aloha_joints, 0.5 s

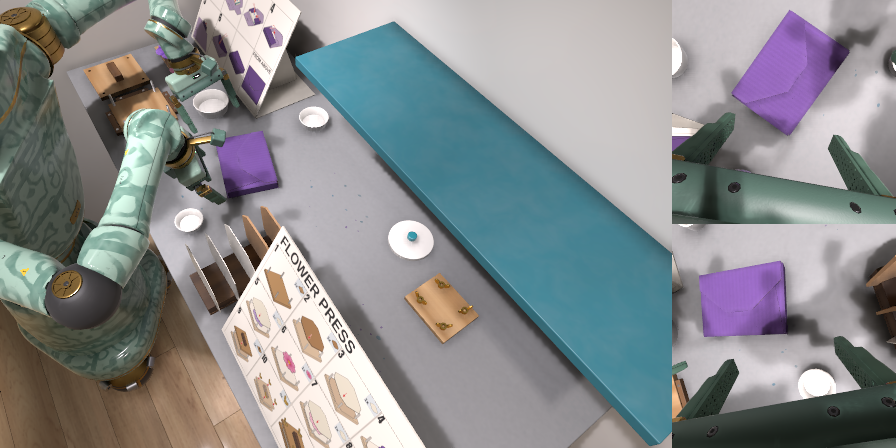R joints 108 26 -84 113 -125 91 37, 500 0 119, 23 31 -92, 44 -88 -19, 110. L joints 109 58 -84 130 -125 95 -7, 483 190 116, 30 -18 -94, -76 -64 -12, 108. Torso joints 189. Base. Camera 729 -615 870, 4 55 -83, 100 -1 5
[1.909, 1.019, -1.474, 2.271, -2.187, 1.665, -0.128, 0.98, 1.892, 0.447, -1.473, 1.972, -2.185, 1.587, 0.645, 1.00, 0.189, 0.000, 0.000, 0.000]

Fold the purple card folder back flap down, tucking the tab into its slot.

done
